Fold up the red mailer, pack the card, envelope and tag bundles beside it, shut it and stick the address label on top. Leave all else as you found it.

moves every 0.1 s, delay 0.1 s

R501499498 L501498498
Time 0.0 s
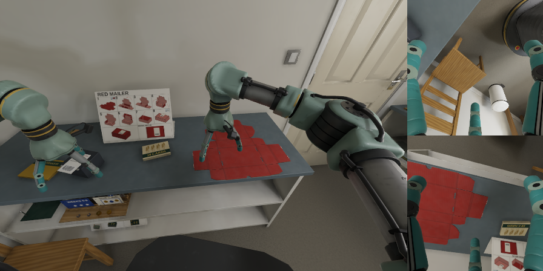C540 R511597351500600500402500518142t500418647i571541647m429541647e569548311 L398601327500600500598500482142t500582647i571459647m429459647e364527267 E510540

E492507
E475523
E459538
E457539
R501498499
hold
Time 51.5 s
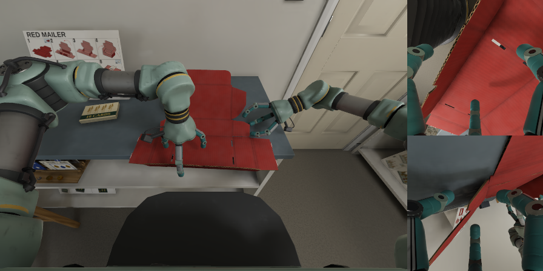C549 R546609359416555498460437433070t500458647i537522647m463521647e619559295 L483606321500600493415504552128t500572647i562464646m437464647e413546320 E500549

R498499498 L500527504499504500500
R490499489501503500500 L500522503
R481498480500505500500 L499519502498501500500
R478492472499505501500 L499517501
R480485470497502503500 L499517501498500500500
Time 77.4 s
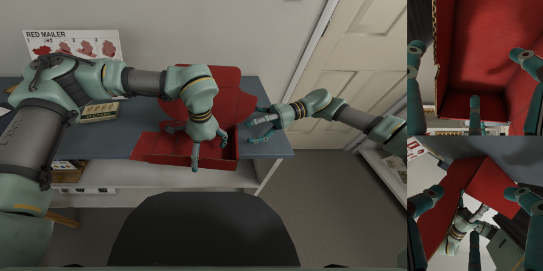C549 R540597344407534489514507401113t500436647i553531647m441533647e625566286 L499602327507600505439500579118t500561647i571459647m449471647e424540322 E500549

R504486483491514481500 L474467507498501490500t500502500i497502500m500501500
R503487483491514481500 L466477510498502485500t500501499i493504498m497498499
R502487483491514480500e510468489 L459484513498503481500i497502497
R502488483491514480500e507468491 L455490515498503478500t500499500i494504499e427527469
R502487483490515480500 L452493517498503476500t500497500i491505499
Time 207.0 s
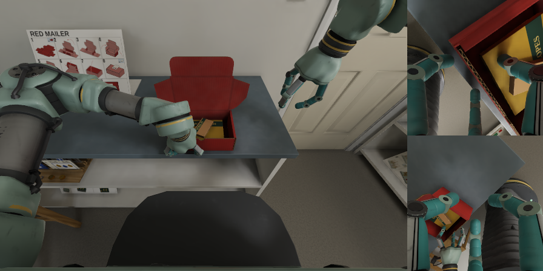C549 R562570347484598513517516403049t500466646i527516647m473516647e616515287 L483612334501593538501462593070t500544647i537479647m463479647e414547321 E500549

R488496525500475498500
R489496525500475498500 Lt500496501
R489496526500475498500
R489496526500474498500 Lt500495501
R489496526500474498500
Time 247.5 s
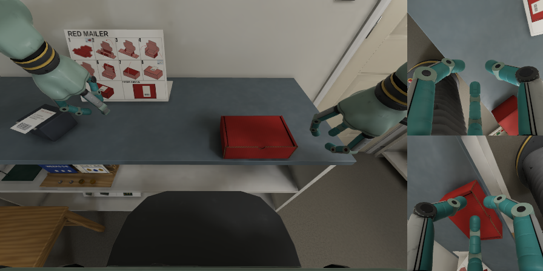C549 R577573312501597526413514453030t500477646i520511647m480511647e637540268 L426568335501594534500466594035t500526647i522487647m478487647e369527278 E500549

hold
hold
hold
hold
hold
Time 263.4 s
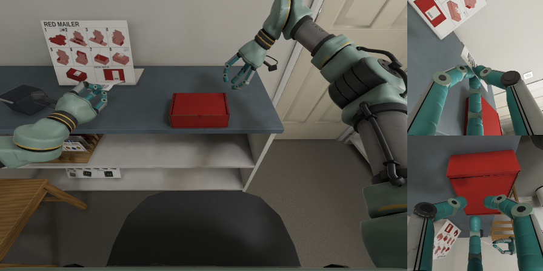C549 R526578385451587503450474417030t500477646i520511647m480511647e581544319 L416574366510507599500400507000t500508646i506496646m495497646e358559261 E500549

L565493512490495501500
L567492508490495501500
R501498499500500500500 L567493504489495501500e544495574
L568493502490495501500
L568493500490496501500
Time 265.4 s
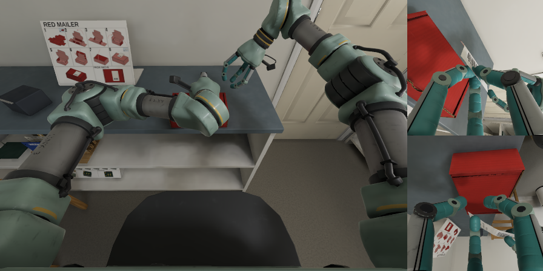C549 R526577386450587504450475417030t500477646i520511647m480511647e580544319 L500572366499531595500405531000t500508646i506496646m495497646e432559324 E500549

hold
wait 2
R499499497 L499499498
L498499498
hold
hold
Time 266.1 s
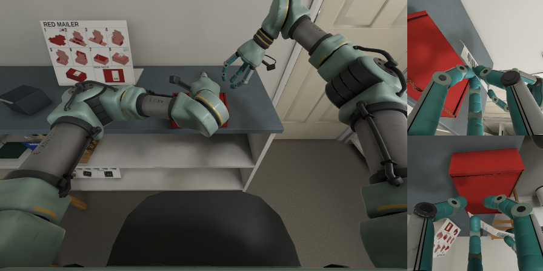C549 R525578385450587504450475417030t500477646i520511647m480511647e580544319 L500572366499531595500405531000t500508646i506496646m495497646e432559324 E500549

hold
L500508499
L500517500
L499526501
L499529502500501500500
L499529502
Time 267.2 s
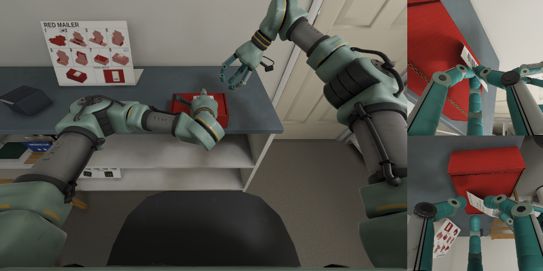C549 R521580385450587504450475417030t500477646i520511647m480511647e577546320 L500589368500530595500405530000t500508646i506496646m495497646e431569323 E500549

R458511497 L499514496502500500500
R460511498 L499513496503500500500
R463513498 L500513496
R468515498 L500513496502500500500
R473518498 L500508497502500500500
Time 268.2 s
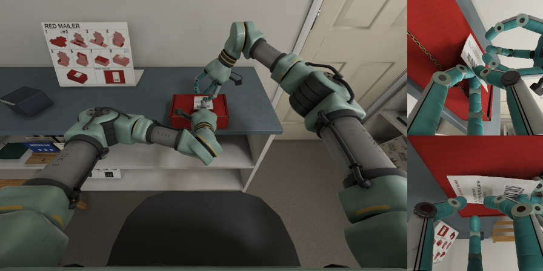C549 R499593385450587504449475417030t500477646i520511647m480511647e565554323 L500597366500526597500403526000t500508646i506496646m495497646e431575321 E500549

R499511498
R500510498
hold
R500506498
Ri504500501 L500498499
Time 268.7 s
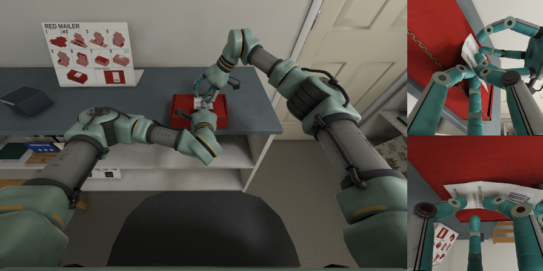C549 R498596386450586504450475417028t500478646i517512646m480511647e565556323 L500597367500526597500403526000t500508646i506496646m495496646e431575322 E500549

hold
Rt500498501i505500502
Ri506499502
Lt500488493i486509490m515509489
Rt500497502i507499502 Lt500496498i495503497m505503497
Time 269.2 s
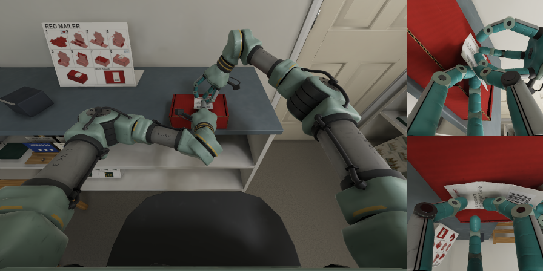C549 R498596386450586505450475417028t500478646i517512646m480511647e565556324 L500597367500526597500403526000t500508646i506496646m495496646e431575322 E500549

Lt500501500i501500500m499500500
Rt500496502i508499503 Lt500502500i502499500m498499500
Lt500503500i502499500m497499500
Ri508499502 Lt500504500i503498500m496498500
Rt500495502 Lt500506500i506498500m492497500
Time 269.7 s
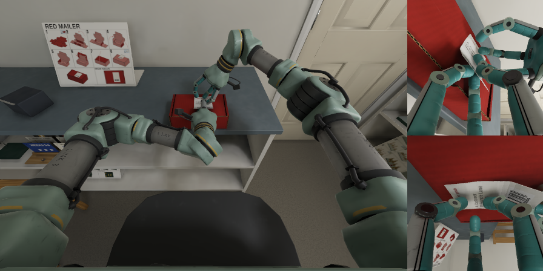C549 R498596386450586505449475417028t500479646i519511647m480511647e565556324 L500597367500526597500403526004t500511647i508494646m493494647e431575322 E500549

Lt500504500i507497500m492497500
Rt500494502i507500502 Li507498500m492497500
Li507498501m493497501
Li507498501
Rt500493502i506501502 Lm496497501
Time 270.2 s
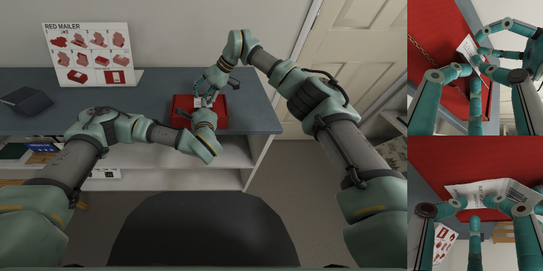C549 R498596386450586505449475417029t500479646i520511647m480511647e565556324 L500597367500525597500403525016t500516647i514493646m485493646e431575322 E500549

hold
Li501498501m499497501
Rt500493503i506502502
L500502495i500497501m500497501
L500501491i499498501m501497501
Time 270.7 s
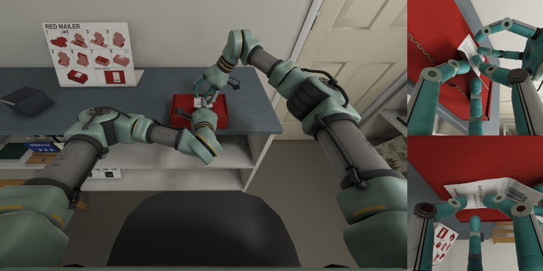C549 R498596386450586505450475417029t500478646i520510647m480511647e565556324 L500597367500525597500403525019t500516647i517492647m483492646e431575322 E500549

Rt500492503 L500502488
Ri505503502 L500502486i498498501m502498501
L500502485i498498500
L500501485i498497500m502497500
Ri505503501 L499500486i498499500
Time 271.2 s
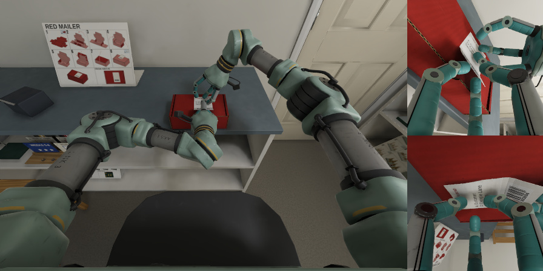C549 R498596386450586505449475417030t500478646i521511647m480511647e565556324 L500597363500526597500403526018t500516647i515491647m485491647e432579321 E500549

Rt500491503 L500498485i499501500m501499500
L500493480m500501500e504517495
Ri504502501 L501487473m500502500e508529491
Ri503501501 L501482467i500501499e514545483
Rt500490503 L501480467e521564471
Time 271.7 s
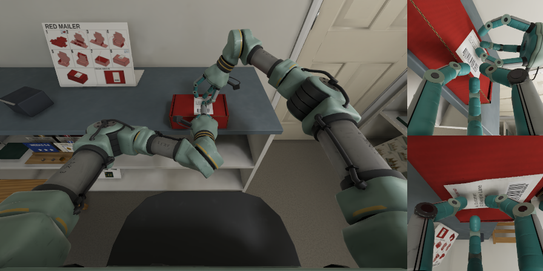C549 R498596386450586505450475417031t500478646i522512647m480511647e565556324 L500596357500526597500403526016t500516647i514491647m486491647e433586319 E500549

Ri502501501 L499484476e519556472
L498490486
hold
Ri501500501 L499498498
hold
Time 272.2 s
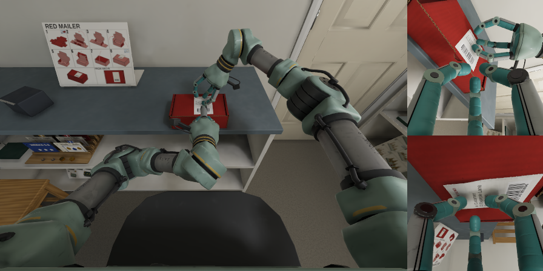C549 R498596386450586505450476417031t500477646i522512647m480511647e565556324 L500590348500526597500403526016t500516647i514492646m486492647e439604310 E500549

hold
Rt500490502i500500501
hold
Ri500499500 L500500500
Ri501500500
Rt500491503
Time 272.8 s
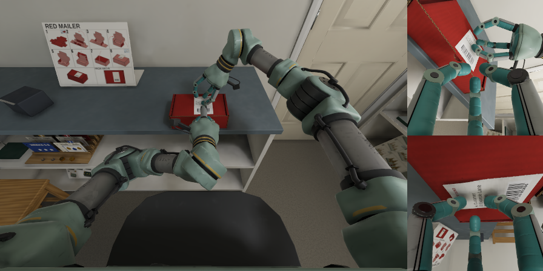C549 R498596386450586505450475417031t500477646i520512647m480511647e565556324 L500590348500526597500403526016t500516647i514492646m486492647e439604310 E500549

L500499500
Ri501499500
hold
Rt500491504i500499500
R501504499 L497498499
R501500499t500492504 L481493499e483502496
R500495498 L462487499e468507491
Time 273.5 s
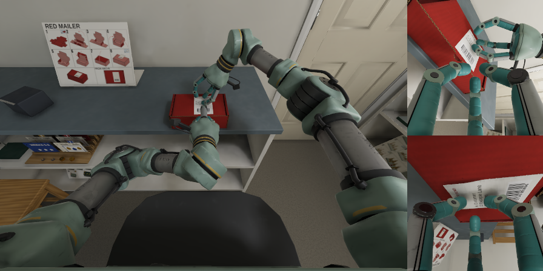C549 R498596386450586505450475417030t500477646i520511647m480511647e565556324 L499590348500526597500403526016t500516647i514492646m486492647e438604310 E500549

R500490494 L445482499e456511485
R500487489 L441480498e453511483
R500487483t500496501 L455484498e464507486
R501490478t500504498 L474489497e478502492
R501495477t500507498
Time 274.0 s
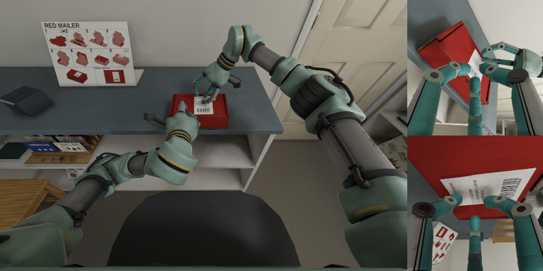C549 R498593382450587504449475417035t500470650i520511647m480511647e569555323 L481585348500526597500403526016t500516647i514492646m486492647e425608304 E500549

R502500478t500506498
R501503482
R500505486
R499507491t500501499
R500509495
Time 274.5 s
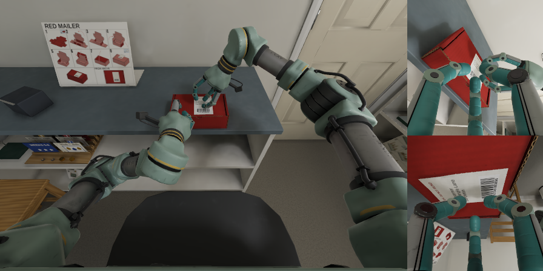C549 R498594376450587504449475418031t500476647i520511647m480511647e574558322 L480584348500526597500403526016t500516647i514492646m486492647e424608304 E500549

R500510497
R500511498
hold
hold
R500498498
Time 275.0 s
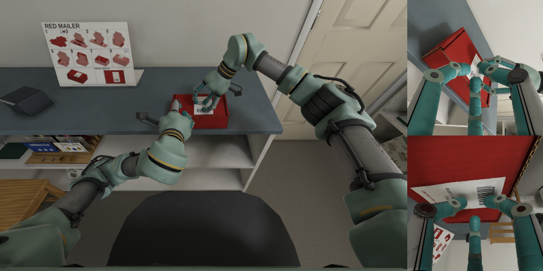C549 R498597375450586505449475417029t500478646i520511647m480511647e575559321 L480584348500526597500403526016t500516647i514492646m486492647e424608304 E500549

R500490498t500498501
R502476499
R507461499
R517454497
R529454495
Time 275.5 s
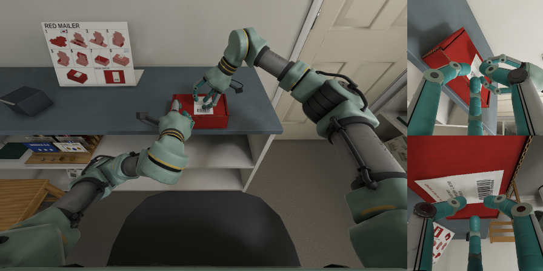C549 R499590375450587504449475417030t500477647i520511647m480511647e575554321 L480584348500526597500403526016t500516647i514492646m486492647e424608303 E500549

R543462492
R553470490
R560476488
R560480488
R544485491
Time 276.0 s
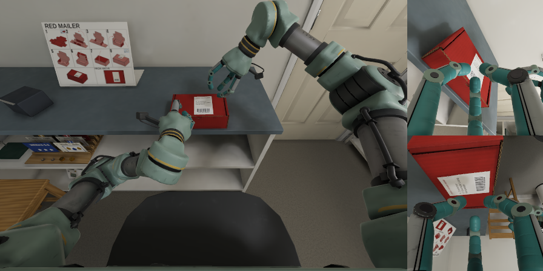C549 R515578372450587505449475418030t500477647i520511647m480511647e586548318 L480584348500526597500403526016t500516647i514492646m486492647e424608304 E500549

R525491494
hold
hold
R500499499
hold
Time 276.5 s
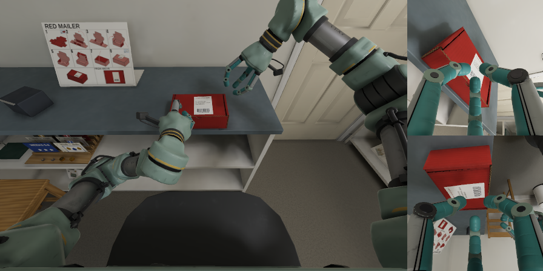C549 R526574370450587504450475417030t500477647i520511647m480511647e594546314 L480585348500526597500403526016t500516647i514492646m486492647e424608304 E500549

hold
hold
hold
L500498498
hold
hold
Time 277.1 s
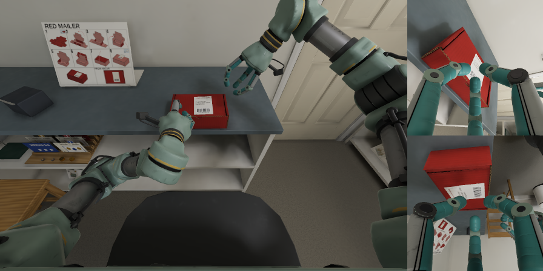C549 R526574370450587504449475417030t500477647i520511647m480511647e594546314 L480584348500526597500403526016t500516647i514492646m486492647e424608304 E500549

hold
R510497492t500496500i503502500m496502500e508504496 L500494497500496500500t500504500i504498501m497498500
R521496485t500488500i510507500m489507500e518505490 L501491496500492500500t500512500i511494501m489494500e535520492
R531494479t500486500i512507500m488507500 L502488495500489500500t500516500i514492500m486492500e554530485
R535494477t500490500 L502487494500488500500e562532480
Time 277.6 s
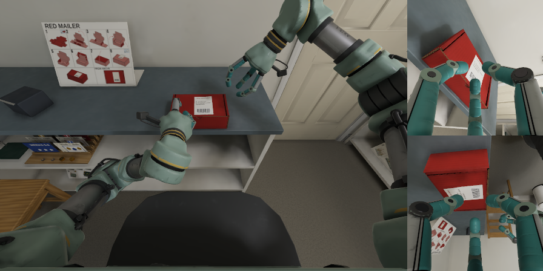C549 R531574367450587504449475417050t500466647i528516647m472516647e599547311 L480583347494526596498403526035t500526647i522487647m478487647e433614301 E500549

R535494476 L501487494500487500500e561526480
R534494477 L499488495500487500500e554517483
R534494476 L499491496500490500500t500501500e536509490
R534494477 Le519503495
R534493477
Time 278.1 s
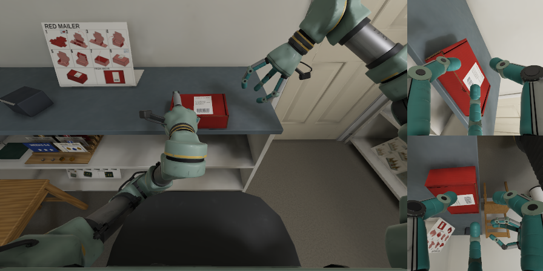C549 R543572360450586504449475417059t500462647i533519647m468519647e609547305 L480579346481526595495404526049t500533647i528484647m472484647e451621295 E500549

R532493478
R523495483
R513497489
hold
hold
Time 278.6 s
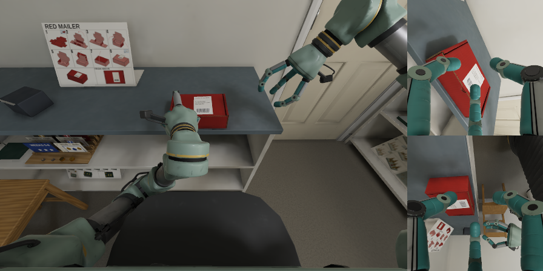C549 R553571353450586504449475417059t500462647i533519647m468519647e618547297 L479579346480526594495403526049t500533647i528484647m472484647e452621295 E500549

hold
hold
L499499498
hold
hold
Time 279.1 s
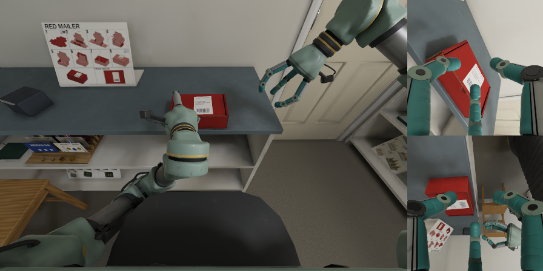C549 R553571353450586504450475417059t500462647i533519647m468519647e618547296 L480579346480526594495403526049t500533647i528484647m472484647e452621295 E500549

hold
hold
hold
hold
hold
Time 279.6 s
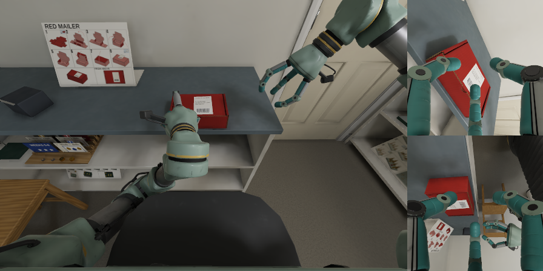C549 R553571353450587504449475417059t500462647i533519647m468519647e618547296 L479579346480526594495403526049t500533647i528484647m472484647e452621295 E500549

done
